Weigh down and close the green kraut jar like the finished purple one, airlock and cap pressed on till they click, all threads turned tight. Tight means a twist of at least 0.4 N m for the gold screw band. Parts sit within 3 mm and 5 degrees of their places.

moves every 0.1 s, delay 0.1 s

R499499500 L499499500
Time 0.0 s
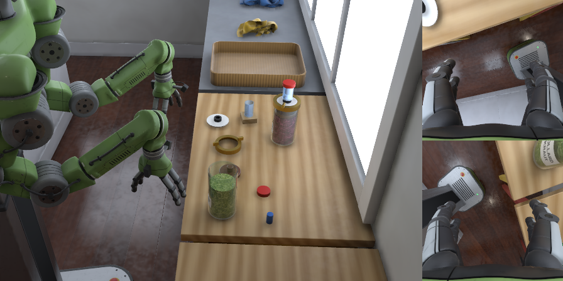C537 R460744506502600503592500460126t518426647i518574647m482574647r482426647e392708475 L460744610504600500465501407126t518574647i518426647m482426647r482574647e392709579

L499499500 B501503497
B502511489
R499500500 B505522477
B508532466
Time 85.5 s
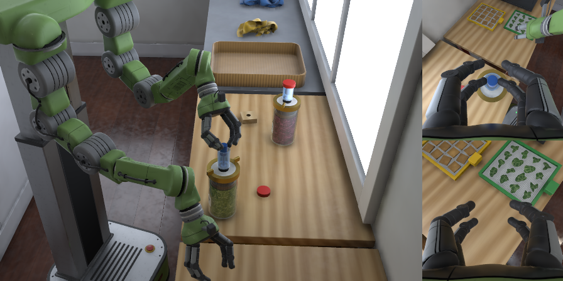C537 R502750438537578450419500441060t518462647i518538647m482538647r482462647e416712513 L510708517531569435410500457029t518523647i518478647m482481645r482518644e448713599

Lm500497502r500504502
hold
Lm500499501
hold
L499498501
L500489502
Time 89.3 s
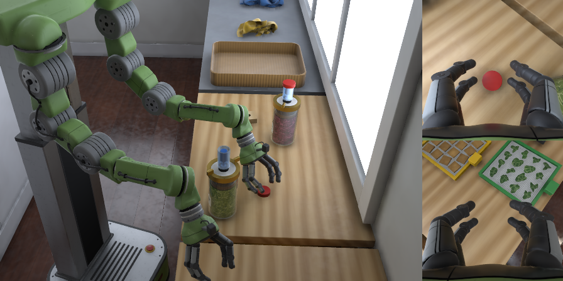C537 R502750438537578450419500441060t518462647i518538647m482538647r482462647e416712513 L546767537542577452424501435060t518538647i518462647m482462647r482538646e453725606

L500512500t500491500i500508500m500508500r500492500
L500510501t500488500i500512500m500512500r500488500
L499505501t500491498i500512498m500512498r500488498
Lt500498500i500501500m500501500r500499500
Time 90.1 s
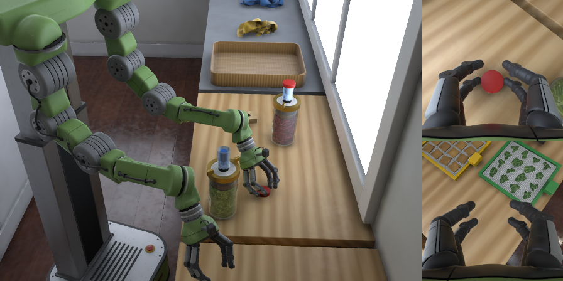C537 R502750438537578450419500441060t518462647i518538647m482538647r482462647e416712513 L547771537542577451424500435000t518509641i518495639m482472646r482527646e453726606

Lt500511504i500486505m500504500r500498501
Lr500498501
Lm500504500r500497501
Lm500506499r500495500
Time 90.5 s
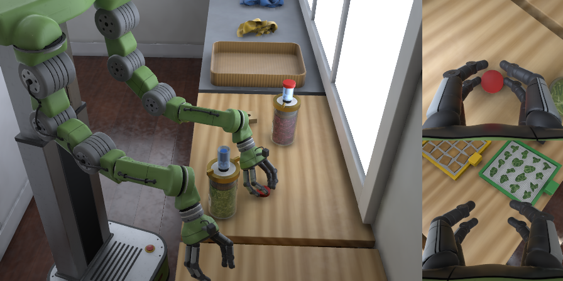C537 R502750438537578450419500441060t518462647i518538647m482538647r482462647e416712513 L547771537542577451424500435030t518524647i518478646m482471647r482529647e453726606

Lt500502500r500494500
L500500500m500508499
L500493500r500493499
L500485501m500509499
L500480501m500509499r500491498
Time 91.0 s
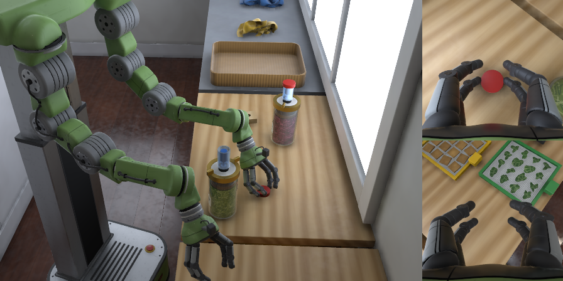C537 R502750438537578450419500441060t518462647i518538647m482538647r482462647e416712513 L547770537542577451424500435034t518525647i518475647m482471647r482529648e453725606

L499481500m500510498
L499489500r500490498
Lm500511497r500489497
L500499501
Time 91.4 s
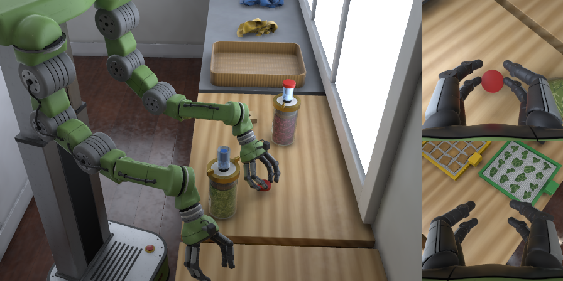C537 R502750438537578450419500441060t518462647i518538647m482538647r482462647e416712513 L547764537542577451424500435034t518526647i518475647m482472648r482529648e454724606

Lm500512497r500488497
hold
L499497501r500487496
L497488501499501500500m500513497r500486496
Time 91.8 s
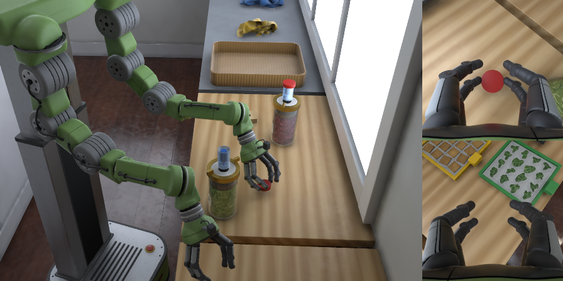C537 R502750438537578450419500441060t518462647i518538647m482538647r482462647e416712513 L547764537542577451424500435034t518526647i518475647m482472647r482529647e454724606

L496477501499502501500
L495464500499503501500m500514496r500485496
L494454500499504501500
L494448500498505501500m500515496r500484496
